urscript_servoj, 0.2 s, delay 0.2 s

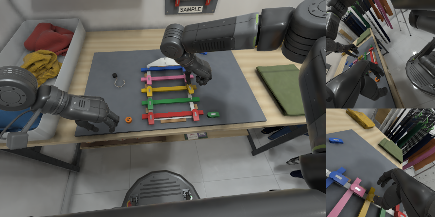R joints 104 21 -114 90 85 -104 156, 494 -179 69, -1 0 -100, -1 -100 0, 32, tips 16 23 124, 24 70 125, 6 70 126, -10 41 66, -21 39 59. L joints 100 71 -102 135 103 -50 -29, 300 158 105, 0 0 -100, -7 100 0, 32, tips 15 -23 125, 24 -70 126, 7 -70 125, -10 -40 66, -21 -39 59. Torso joints 249. Base. Head -5 54. Camera 103 -6 522, 52 -6 -86, -9 -100 1
servoj([1.8105, 0.3722, -1.9908, 1.5693, 1.4762, -1.8093, 2.7299]) # right
rq_move(170) # right
set_thumb([0.016, 0.023, 0.124]) # right
set_index([0.024, 0.070, 0.125]) # right
set_middle([0.006, 0.070, 0.126]) # right
set_ring([-0.010, 0.041, 0.066]) # right
set_little([-0.021, 0.039, 0.059]) # right
servoj([1.7534, 1.2318, -1.7880, 2.3577, 1.8062, -0.8729, -0.4995]) # left
rq_move(170) # left
set_thumb([0.015, -0.023, 0.125]) # left
set_index([0.024, -0.070, 0.126]) # left
set_middle([0.007, -0.070, 0.125]) # left
set_ring([-0.010, -0.040, 0.066]) # left
set_little([-0.021, -0.039, 0.059]) # left
set_torso([0.249])
set_base([0.000, 0.000, 0.0000])
set_head([-0.0934, 0.9451])

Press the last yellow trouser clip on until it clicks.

servoj([1.8548, 0.3265, -2.0325, 1.6298, 1.5446, -1.7861, 2.8214]) # right
rq_move(169) # right
set_thumb([0.015, 0.023, 0.124]) # right
set_middle([0.006, 0.070, 0.125]) # right
servoj([1.7554, 1.2317, -1.7868, 2.3578, 1.8077, -0.8743, -0.4986]) # left
set_middle([0.007, -0.071, 0.126]) # left
set_ring([-0.010, -0.041, 0.065]) # left
set_base([0.000, 0.000, -0.0001])
set_head([-0.0932, 0.9438])
